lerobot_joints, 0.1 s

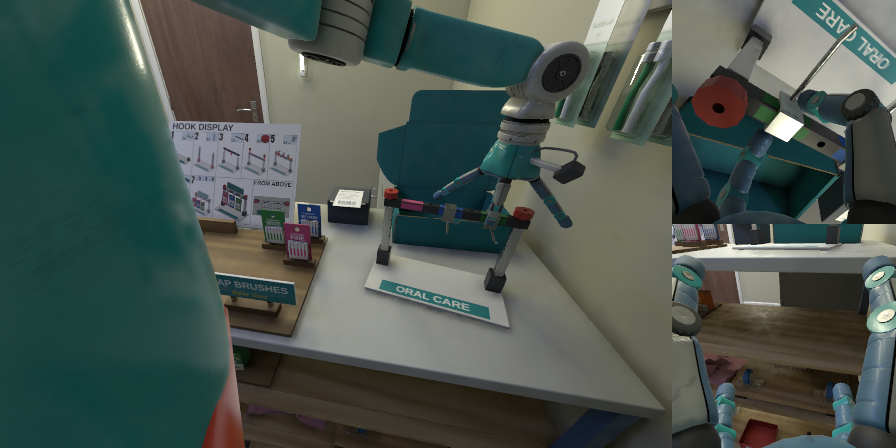R joints -9 -10 9 58 97 -75 3, 301 -62 815, 48 88 5, 62 -30 -73, 126, tips 0 -73 123, 72 0 123, 0 72 123, -72 0 123. L joints 73 41 -77 64 87 -78 61, 569 254 1017, 0 0 -100, -91 -41 -1, 31, tips 0 23 123, 98 0 107, 0 -22 123, -96 0 108. Torso joints 606. Base. Head 57 30. Camera 125 76 1225, 47 73 -50, 84 -54 0
{"right_j1.pos": -9.0, "right_j2.pos": -9.9, "right_j3.pos": 9.1, "right_j4.pos": 58.4, "right_j5.pos": 96.9, "right_j6.pos": -75.3, "right_j7.pos": 2.5, "right_grip.pos": 100, "right_thumb_x.pos": 0.0, "right_thumb_y.pos": -72.6, "right_thumb_z.pos": 123.2, "right_index_x.pos": 72.4, "right_index_y.pos": 0.0, "right_index_z.pos": 123.3, "right_middle_x.pos": 0.0, "right_middle_y.pos": 72.4, "right_middle_z.pos": 123.2, "right_ring_x.pos": -72.4, "right_ring_y.pos": 0.0, "right_ring_z.pos": 123.3, "left_j1.pos": 73.1, "left_j2.pos": 41.3, "left_j3.pos": -76.5, "left_j4.pos": 64.3, "left_j5.pos": 86.6, "left_j6.pos": -78.2, "left_j7.pos": 61.4, "left_grip.pos": 25, "left_thumb_x.pos": 0.0, "left_thumb_y.pos": 22.7, "left_thumb_z.pos": 122.6, "left_index_x.pos": 97.8, "left_index_y.pos": 0.0, "left_index_z.pos": 107.1, "left_middle_x.pos": 0.0, "left_middle_y.pos": -22.1, "left_middle_z.pos": 122.7, "left_ring_x.pos": -96.2, "left_ring_y.pos": 0.0, "left_ring_z.pos": 108.1, "t1.pos": 606.3, "forward.pos": 0.0, "left.pos": 0.0, "turn_left.pos": 0.0, "pan.pos": 57.2, "tilt.pos": 30.2}

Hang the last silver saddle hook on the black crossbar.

{"right_j1.pos": -9.0, "right_j2.pos": -9.9, "right_j3.pos": 9.1, "right_j4.pos": 58.4, "right_j5.pos": 96.9, "right_j6.pos": -75.3, "right_j7.pos": 2.5, "right_grip.pos": 100, "right_thumb_x.pos": 0.0, "right_thumb_y.pos": -72.5, "right_thumb_z.pos": 123.2, "right_index_x.pos": 72.3, "right_index_y.pos": 0.0, "right_index_z.pos": 123.3, "right_middle_x.pos": 0.0, "right_middle_y.pos": 72.3, "right_middle_z.pos": 123.3, "right_ring_x.pos": -72.3, "right_ring_y.pos": 0.0, "right_ring_z.pos": 123.3, "left_j1.pos": 73.2, "left_j2.pos": 41.5, "left_j3.pos": -76.4, "left_j4.pos": 64.5, "left_j5.pos": 86.7, "left_j6.pos": -78.3, "left_j7.pos": 61.5, "left_grip.pos": 26, "left_thumb_x.pos": 0.0, "left_thumb_y.pos": 22.9, "left_thumb_z.pos": 122.6, "left_index_x.pos": 96.9, "left_index_y.pos": 0.0, "left_index_z.pos": 108.0, "left_middle_x.pos": 0.0, "left_middle_y.pos": -22.7, "left_middle_z.pos": 122.7, "left_ring_x.pos": -96.3, "left_ring_y.pos": 0.0, "left_ring_z.pos": 108.0, "t1.pos": 606.3, "forward.pos": 0.0, "left.pos": 0.0, "turn_left.pos": 0.0, "pan.pos": 57.0, "tilt.pos": 30.2}
